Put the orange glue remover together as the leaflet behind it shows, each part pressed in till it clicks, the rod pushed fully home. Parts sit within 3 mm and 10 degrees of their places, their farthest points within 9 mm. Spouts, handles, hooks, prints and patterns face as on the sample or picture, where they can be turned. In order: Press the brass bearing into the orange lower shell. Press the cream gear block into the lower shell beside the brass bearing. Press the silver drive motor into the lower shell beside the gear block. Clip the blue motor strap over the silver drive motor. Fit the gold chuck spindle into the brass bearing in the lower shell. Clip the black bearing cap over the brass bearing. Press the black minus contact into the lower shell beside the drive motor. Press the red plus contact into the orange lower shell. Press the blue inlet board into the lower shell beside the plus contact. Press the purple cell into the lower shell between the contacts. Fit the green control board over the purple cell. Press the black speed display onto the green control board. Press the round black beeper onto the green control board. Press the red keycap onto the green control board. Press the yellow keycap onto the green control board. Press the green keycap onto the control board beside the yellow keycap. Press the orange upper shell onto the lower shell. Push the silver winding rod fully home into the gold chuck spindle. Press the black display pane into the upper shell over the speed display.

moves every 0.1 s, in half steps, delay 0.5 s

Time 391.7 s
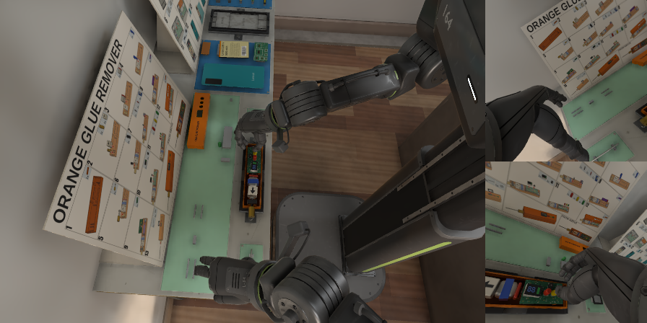C563 R510658339499599487413506548015t513526604i520553606m506554605r492534555l482533550e599615366 L500639269501598521600501493081t512510603i520411604m505413605r492467556l482467550e575586204

R501506504 L494508532497512499500t500488500i500508499m500512500
R501492510501498502500 L491512554496522499500t500487500i500508499m500512500
R500472523501494502500t499494502 L488518576494532502500t500487500i500510500m500512500
R500456549499488504500e506500553 L486522594492542503500t500487500i500512500m500512500
R499444581496478506500t500502500 L488524606492546503500t500490500i500512500m500512500
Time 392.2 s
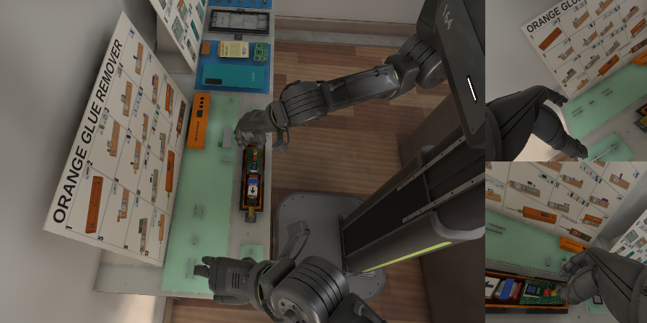C563 R510658339499599487413506548015t512526604i520553606m506554605r492534555l482533550e599615366 L500639269501598521600501493067t513499605i520420606m505419605r492467556l482467550e575587205

R496444609494470506500t500505499 L488526612492550503500t500495500i500512500m500511500
R494446629494462506500 L489526614493550505500t500497500i500506500m500505500
R493448638494458508500t500503499 L486526613493550505500t500497500i500506500m500504500
R493448642493456509500 L488526612493550505500t500497499i500502499m500502499
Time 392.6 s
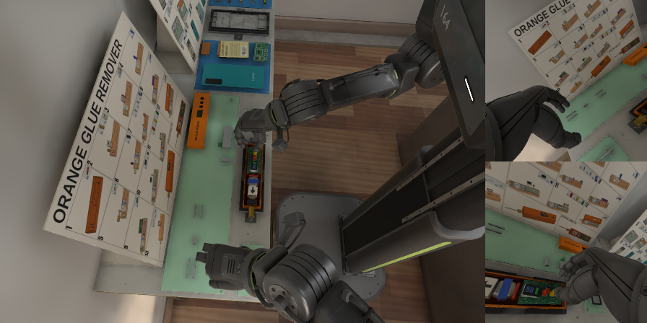C563 R510658340499599487412505548019t512522605i520553606m506554605r492534555l482533550e600615367 L499641275503598519599500484043t513486605i520429605m505432605r492467556l482467550e572590208

R494450634493460509500 L488526610493550505500t501492498i499505499m500505499r500500498l500499498
R493454615494466506500 L488528610494550506500t500498500i500502500m500501500r500499500l500499500
R496464586495474504500 L488528610494550506500t500495499i500503500m500502500r500500499l500500499
R498476554497484503500 L488528610494550506500t500503501i500500501m500498501r500500501l500500501
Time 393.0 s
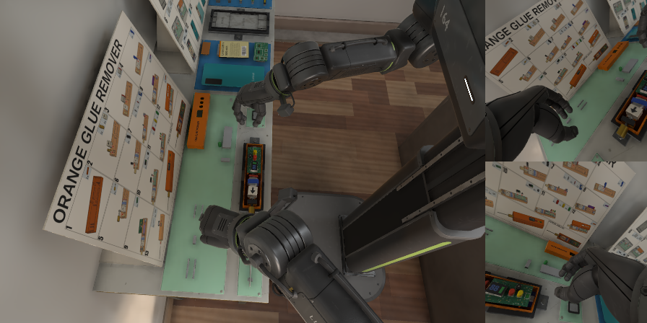C563 R509650354499599485407504536017t512524605i520553606m506554605r492534555l482533550e601614383 L497645291506599514591500460021t513477605i520443606m505445605r492467556l482467550e562597217

R499488528 L488526610496550508500i500499500
L490526610496550508500
L489526608496548508500
L488526606496548508500
